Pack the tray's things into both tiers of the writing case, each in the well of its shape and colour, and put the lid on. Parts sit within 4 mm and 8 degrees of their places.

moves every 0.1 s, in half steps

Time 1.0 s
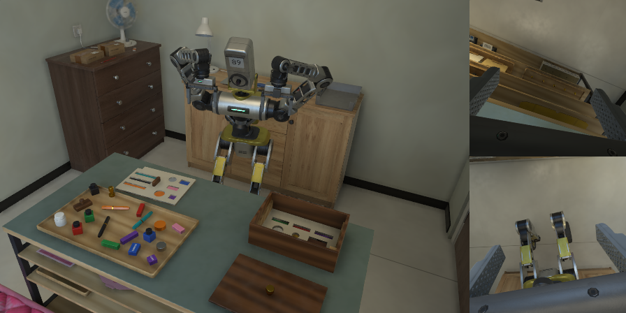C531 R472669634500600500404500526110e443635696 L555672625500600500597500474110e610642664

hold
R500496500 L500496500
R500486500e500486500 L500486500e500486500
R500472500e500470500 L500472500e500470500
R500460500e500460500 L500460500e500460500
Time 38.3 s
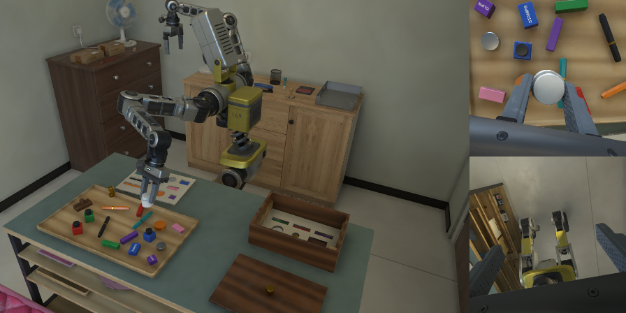C531 R431634724500600500545500589110e498600741 L433704504477593472422500562036e406646580

L610500494500490500500
L610500494500490500500
L610500496500490500500
L610500496500492500500
L610500496500492500500
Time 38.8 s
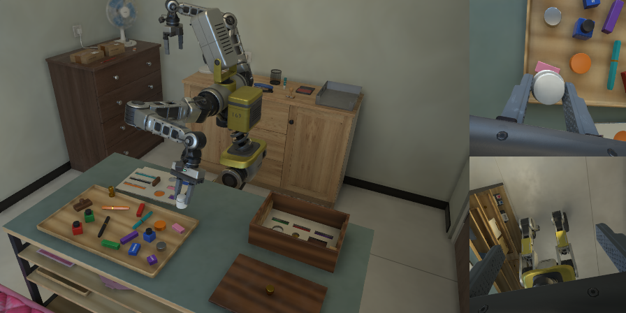C531 R431634724500600500545500589110e498600741 L462704503480593470417500555036e417650564

L612500494500490498500
L612500496500490498500
L610500496500490500500
L610500496500492500500
L610500496500492500500
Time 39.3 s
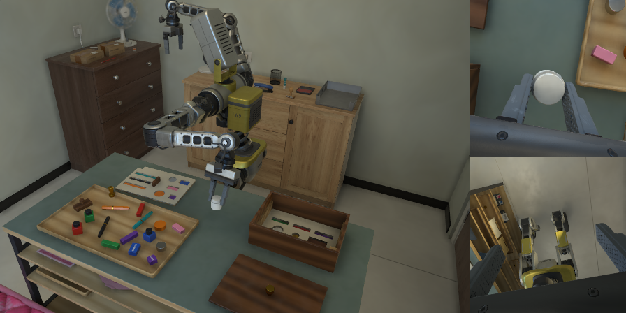C531 R431634724500600500545500589110e498600741 L493704502483593469412500548036e436662547

L610500496500492500500
L612502496500494500500
L612502496498496500500
L610504496
L610510496e604510495
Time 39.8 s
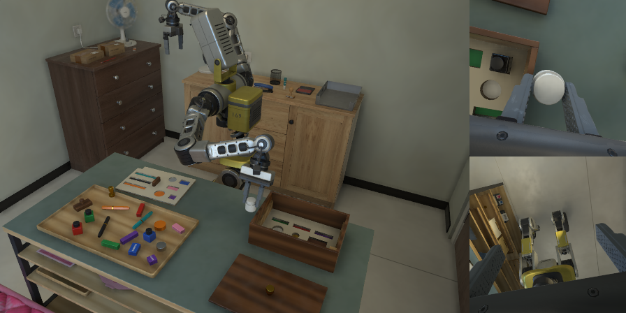C531 R431634724500600500545500589110e498600741 L522704501484593468410499544036e466674539

L608520496e599498501
L602532497
L586554497500498498500
L564572498
L534572498
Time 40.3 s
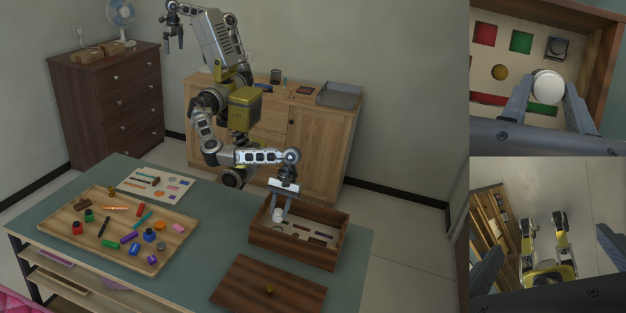C531 R431634724500600500545500589110e498600741 L548717501484593468410499544036e489676542

L512558498
L500532500
L498512500
hold
hold
L500506500
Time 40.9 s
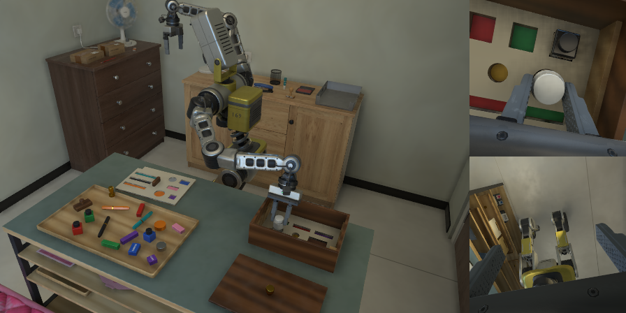C531 R431634724500600500545500589110e498600741 L548723501484593468410500543036e489679543

L500514500
L500518500
L498518500
L498516500
L500514500
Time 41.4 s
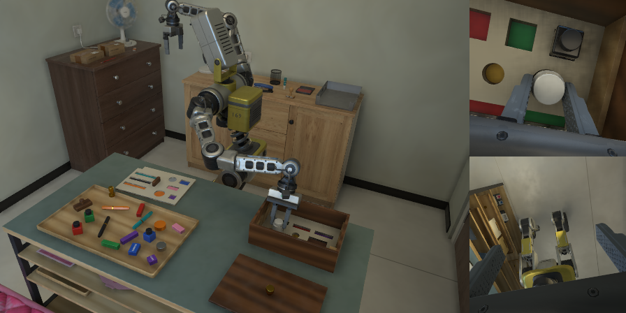C531 R431634724500600500545500589110e498600741 L548727501484593468410500543036e489681543

L502508500
hold
hold
L498500500500500500510
hold
